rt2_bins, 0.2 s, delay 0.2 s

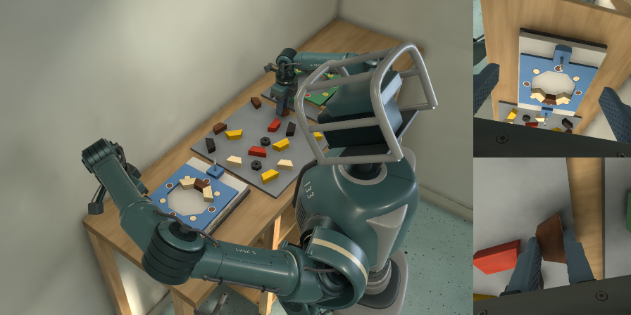R 370 -571 47, 1 1 -100, -23 -97 -1, 25. L 510 157 255, -7 -28 -96, 97 -26 0, 110. Base. Camera 6 758 1139, 27 -66 -70, -93 -38 0

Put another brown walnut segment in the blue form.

0 137 153 150 129 129 149 255 128 128 128 128 128 128 0 128 128 128
